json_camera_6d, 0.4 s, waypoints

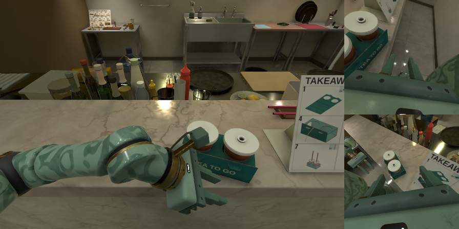R 379 -53 295, -64 15 75, 59 -52 61, 93. L 95 160 345, 77 47 44, 4 65 -76, 36. Base. Head 0 40. Camera 470, 0 -77 -64
{"right": {"position": [0.379, -0.053, 0.295], "rotation": [-0.485, -0.841, -0.242, 0.594, -0.519, 0.614], "gripper": 0.093}, "left": {"position": [0.095, 0.160, 0.345], "rotation": [0.637, -0.603, -0.479, 0.039, 0.646, -0.762], "gripper": 0.036}, "base": [0.000, 0.000, 0.000], "head": [0.002, 0.696]}

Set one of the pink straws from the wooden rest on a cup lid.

{"right": {"position": [0.379, -0.053, 0.295], "rotation": [-0.485, -0.841, -0.242, 0.594, -0.519, 0.614], "gripper": 0.093}, "left": {"position": [0.095, 0.160, 0.345], "rotation": [0.637, -0.603, -0.480, 0.039, 0.646, -0.762], "gripper": 0.036}, "base": [-0.001, -0.022, 0.030], "head": [0.002, 0.696]}
